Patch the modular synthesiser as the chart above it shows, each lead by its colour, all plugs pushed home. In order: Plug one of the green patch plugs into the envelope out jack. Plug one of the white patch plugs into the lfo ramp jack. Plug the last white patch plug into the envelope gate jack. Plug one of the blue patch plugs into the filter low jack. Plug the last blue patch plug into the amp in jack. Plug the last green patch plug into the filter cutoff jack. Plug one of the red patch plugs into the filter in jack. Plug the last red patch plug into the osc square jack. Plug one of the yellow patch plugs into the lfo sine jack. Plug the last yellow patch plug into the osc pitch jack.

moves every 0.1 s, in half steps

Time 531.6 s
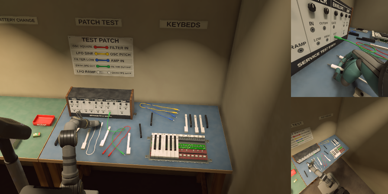C536 R415816602494579561600500510000t515530590i516546592m506538551e403748498

Rm500500501
hold
R502496501
R500478500
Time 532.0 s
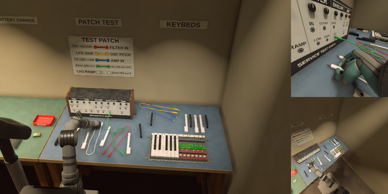C536 R415816602494579561600500510000t515529590i516546592m506538552e403748498

R500454500499500502500
R497416497498500509500
R495382496498502519500
R489356494494504542500
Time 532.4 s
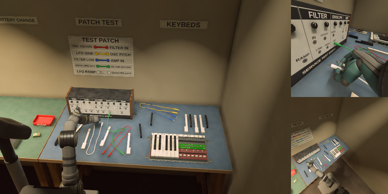C536 R414805602491579561600504509000t515529590i516546592m506538552e404745494

R481348492492506558500
R461372494492506558500
R444416499492504542500t502516491i503484488
R449500512494504521500t503519488i504482485
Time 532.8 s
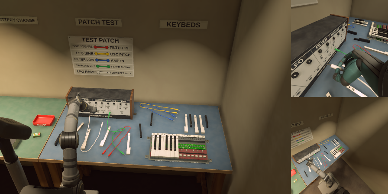C536 R410785600473576558595530505000t515529590i516546592m506538552e406744492

R469572529495504503500t502515491i503485488
R487612541497504497500t502513493i503486490
R499610546e504532552
R503586541
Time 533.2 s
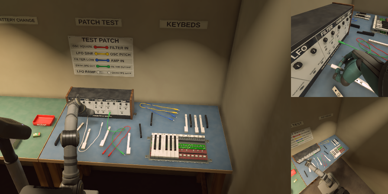C536 R404796606471577557594534502000t515529590i516546592m506538552e405748499

R505560532
R502534520
hold
hold
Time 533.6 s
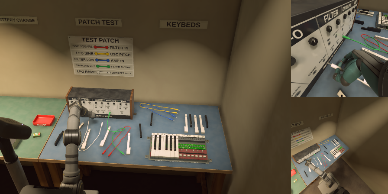C536 R404804610471577557594534502000t515529590i516546592m506538552e406751504

hold
hold
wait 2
R502500504497508500500
R500500510494514501500
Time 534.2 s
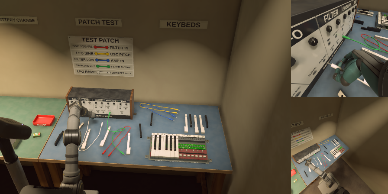C536 R405804610471577557594534501000t515529590i516546592m506538552e406752504

R500502516492518501500
R499502517492518501500
R501500514
R501500511
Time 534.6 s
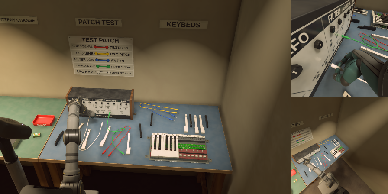C536 R405805613477580556593534490000t515529590i516546592m506538552e404756509

R501498508
R502498507
hold
hold
